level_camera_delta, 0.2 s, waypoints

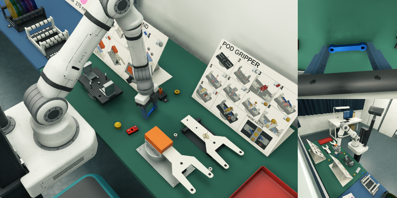R 2 1115 884, 14 98 -11, 56 1 83, 67. Base. Camera 1142, 0 76 65, 100 0 0

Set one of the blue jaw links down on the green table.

R500506500500500500490
